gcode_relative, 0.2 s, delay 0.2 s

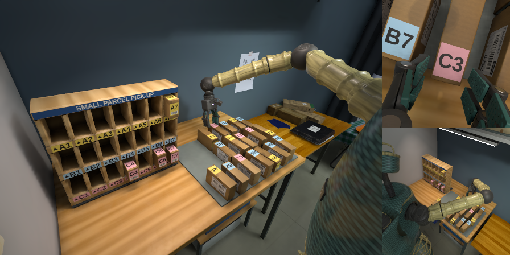R 768 -441 93, -26 7 -96, 30 96 -1, 59. Base. Camera 272 433 649, 51 -69 -51, -79 -61 4

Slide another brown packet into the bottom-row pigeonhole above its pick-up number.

G91 G1 X-0.1 Y0.3 Z-5.5
